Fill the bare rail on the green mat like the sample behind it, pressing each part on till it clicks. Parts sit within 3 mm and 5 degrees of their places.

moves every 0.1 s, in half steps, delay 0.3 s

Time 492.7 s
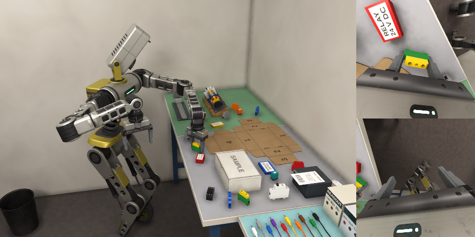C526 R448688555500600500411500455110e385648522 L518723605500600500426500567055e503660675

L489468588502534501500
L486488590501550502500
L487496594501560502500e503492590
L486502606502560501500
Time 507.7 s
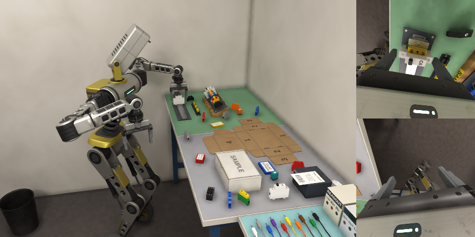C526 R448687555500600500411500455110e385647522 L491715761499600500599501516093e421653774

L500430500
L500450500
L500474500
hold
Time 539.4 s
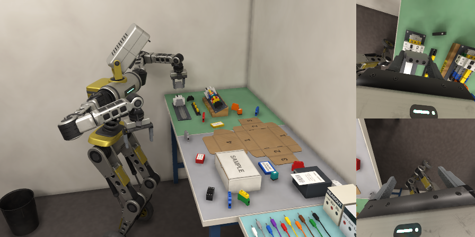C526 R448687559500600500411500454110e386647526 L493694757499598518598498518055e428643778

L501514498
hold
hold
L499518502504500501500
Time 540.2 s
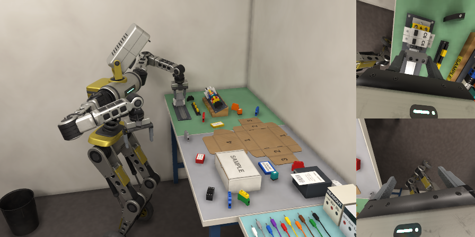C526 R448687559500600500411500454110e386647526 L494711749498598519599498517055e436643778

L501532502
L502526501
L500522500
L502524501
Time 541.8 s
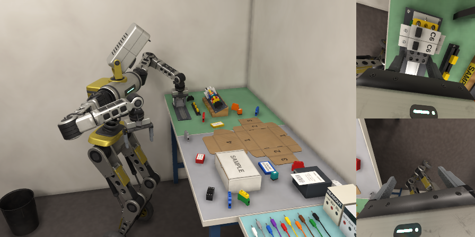C526 R449687559500600500411500454110e386647526 L493722750497598521599499517055e439645778

hold
hold
L501480498498500499500
L501444498494500498500
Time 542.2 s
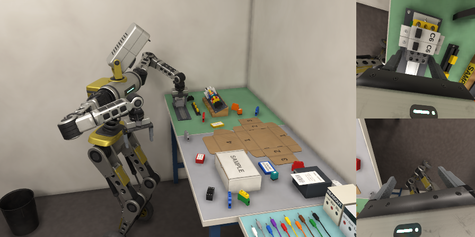C526 R448687559500600500411500454110e386647526 L493721750497598521599499517069e439644778

L501428475492500500509
L505436435492500500500
L508456412492488500500
L507478410492464500500
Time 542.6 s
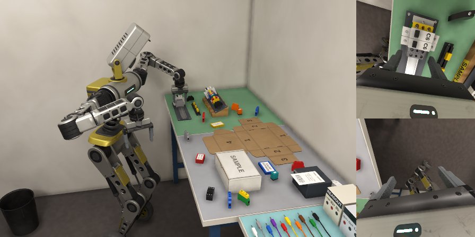C526 R448687559500600500411500454110e386647526 L493713749498598518598498517069e436644778

L504494411492446500500
L506500406492438498500
L507502395493436496500
L510502386493440496500
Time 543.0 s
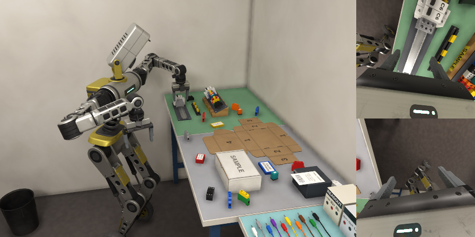C526 R448687559500600500411500454110e386647526 L495705731497599511594499535078e445647777

L510502380493444496500
L510500380494446494500
L512500380495446494500
L512500380495444494500e591524407
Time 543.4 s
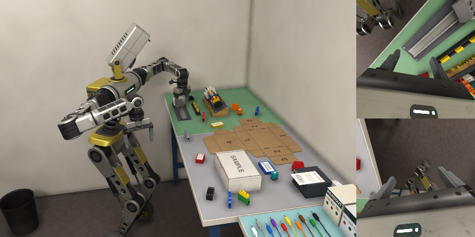C526 R449687559500600500411500454110e386647526 L498705703496600504565499576078e471655767

L510502380497444495500e583516400
L509500381499446498500
L509500390498442499500
L508500404498432499500
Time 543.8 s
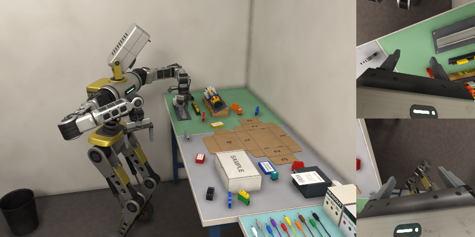C526 R448687559500600500411500454110e386648526 L501705677500600501528499596078e493661747

L506500412500434500500
L507502410500450500500
L508504412498470499500
L506506425498488499500
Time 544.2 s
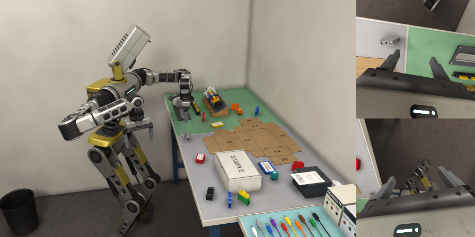C526 R449687559500600500411500454110e386648526 L503705657500600501486499599078e501663730

L503506449
L501504477
L501500496
hold
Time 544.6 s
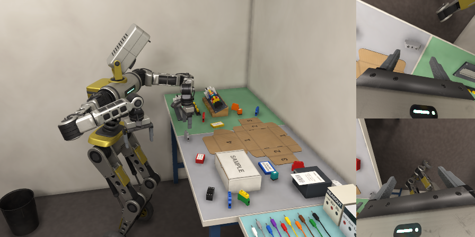C526 R449687559500600500411500454110e386648526 L505706639499600501468499595078e506664711

L500500500
L500514500
L499540502
L499560502
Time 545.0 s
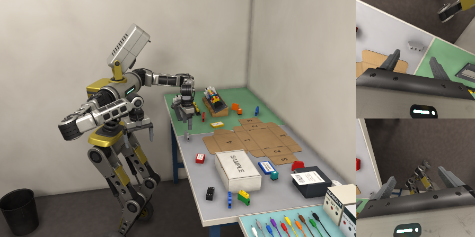C526 R449687559500600500411500454110e386648526 L505706638500600500468500595078e506664709

L502568501
L502566501
L500554500e494518505
L500534500
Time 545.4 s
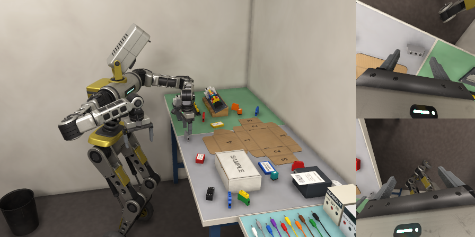C526 R448687559500600500411500454110e386648526 L505718638500600500468500595078e505670710

L500514500
hold
hold
L500500500501500498460
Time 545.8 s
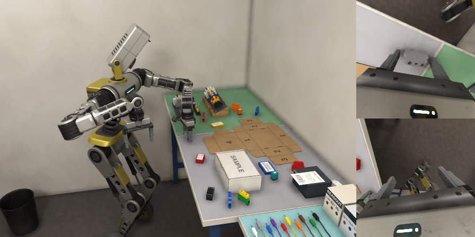C526 R449687559500600500411500454110e386647526 L505726638500600500468500595078e504673710

L500500500501500498460
L500500500500500500460
L500498500500500500490
L500498500500500500490
L500500500500500500490
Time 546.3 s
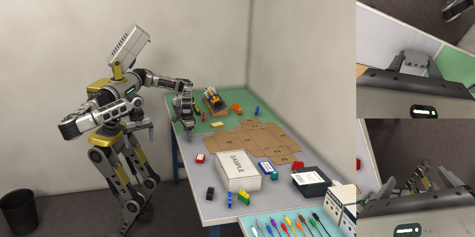C526 R448687559500600500411500454110e386647526 L505726638500600500468500595055e504673710

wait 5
L500462506
L500424515
L497408537
L494414561500502500500
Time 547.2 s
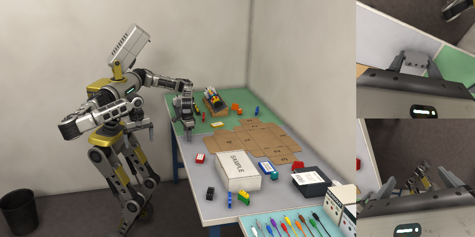C526 R449687559500600500411500454110e386647526 L505725638500600501468499595055e504672710

L495438578500520500500
L495466586502542501500
L492486588501558502500
L493496592501566502500e468486593
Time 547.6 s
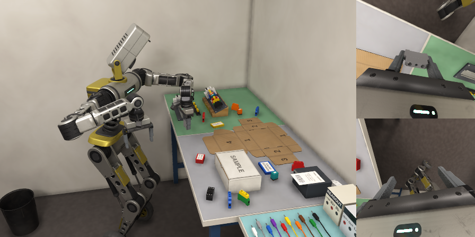C526 R449687559500600500411500454110e386647526 L504708646501600500469501595055e505665717

L491498604502564501500e454484603
L490498614500560500500e435484610
L491500619500556500500
L493502619500556500500
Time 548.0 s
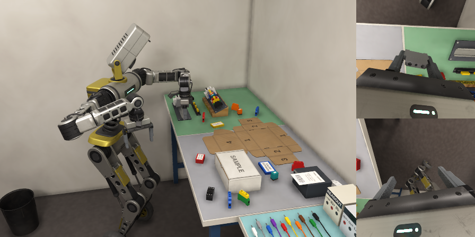C526 R449687559500600500411500454110e386647526 L502703665500600500509500600055e499662736

L491502619502556501500
L491500619502556501500
L490498620500556500500
L491498619500558500500e377466552
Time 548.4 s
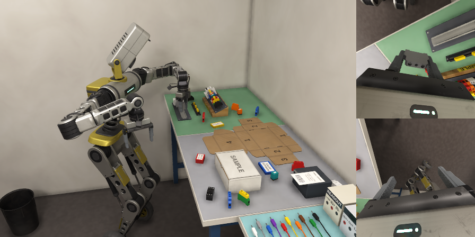C526 R449687559500600500411500454110e386647526 L500703691501600499551500586055e480658761

L492500602502566499500
L493500586502572501500
L494504588502558501500
L495510593500538500500
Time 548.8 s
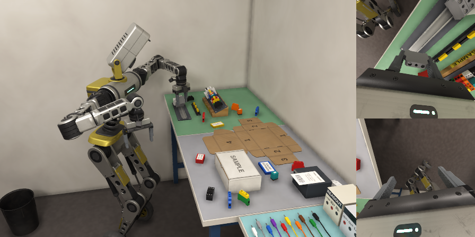C526 R448688559500600500411500454110e386647526 L497703720500600499585500552055e448648777

L492520581500518500500e441490503
L495526559
L499518531
L499506510
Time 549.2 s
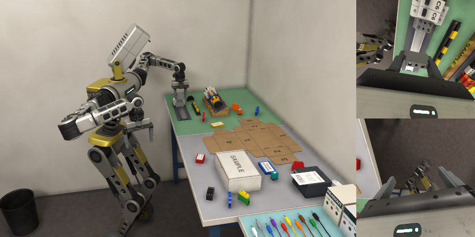C526 R448687559500600500411500454110e386647526 L495705740500600499599500517055e432644778

hold
hold
hold
hold
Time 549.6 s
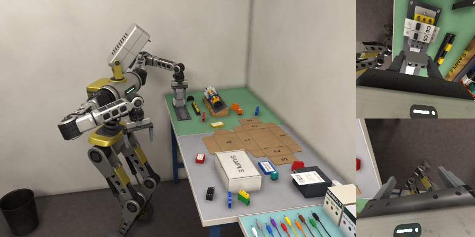C526 R449687559500600500411500454110e386647526 L494708746500600500599500517055e430643778

L501500498
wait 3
L500518500
L500540500
L501550502
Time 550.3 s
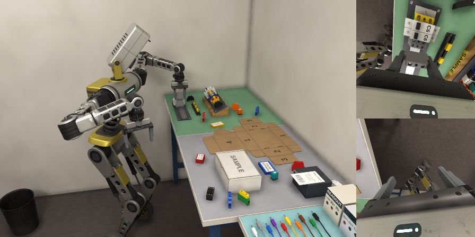C526 R449687559500600500411500454110e386647526 L494708745500600500599500517055e430643778

L501550504
L499544502
L499536502
L499528502
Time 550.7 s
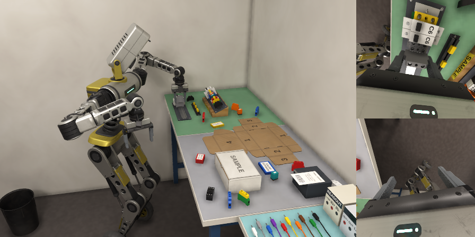C526 R449687559500600500411500454110e386647526 L494715746500600500599500517055e432643778

L500524500
L500524500500502500500
L500532500
L500532500
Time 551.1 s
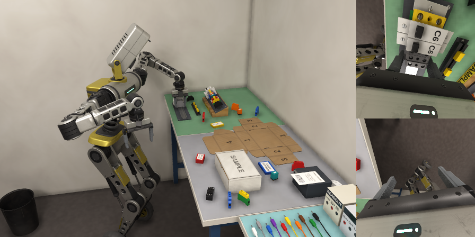C526 R448687559500600500411500454110e386647526 L494723746500600500599500517055e434643778

hold
hold
L500514500
L501500498
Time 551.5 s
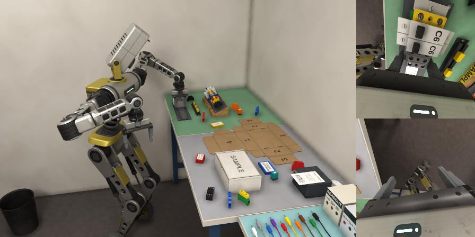C526 R448688558500600500411500454110e386647526 L494724746501600500599499517055e435643778

L501496498e493506502
hold
hold
hold
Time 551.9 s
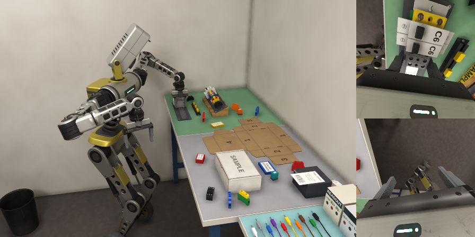C526 R449688559500600500411500454110e386647526 L494724746501600500599500517055e434643778

L501496498500502500514
hold
hold
hold
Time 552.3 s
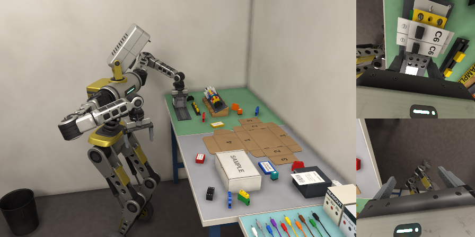C526 R449687559500600500411500454110e386647526 L494723746501600500599499516068e434644778

L499496502
L500466500
L500430500
L500404500
L498396499
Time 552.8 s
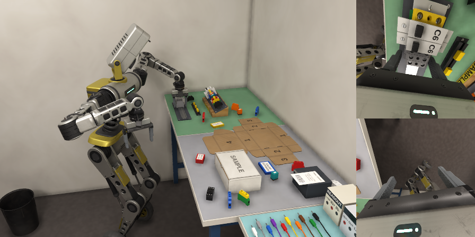C526 R449687559500600500411500454110e386647526 L494723746501600500599499516069e433644778

L498410499e494506500
L500434500e506510500
L500464500
L500490500
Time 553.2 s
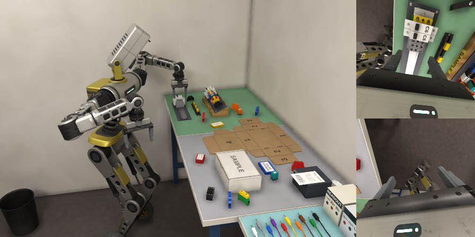C526 R448687559500600500411500454110e386647526 L494703746501600500599499516069e429643778

hold
hold
hold
hold
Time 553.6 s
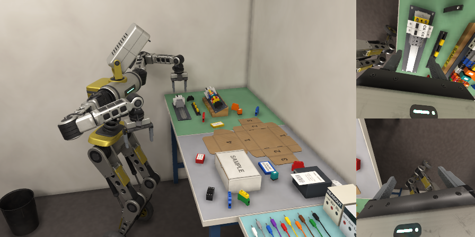C526 R448687559500600500411500454110e386647526 L494694746501600500599499516069e429644778

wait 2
B504500497
B514500488
B529499477
L505502497 B543499467
R503502497 B552498460
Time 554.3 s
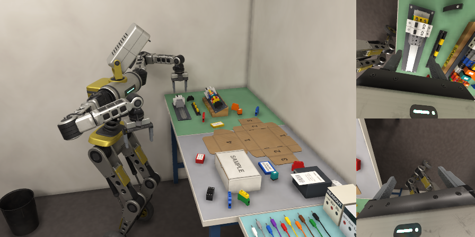C526 R449687558500600500411500455110e386647526 L495694745501600500599499515069e430644778

B555498456
B554498456
L500500500 B549498461
B539499469
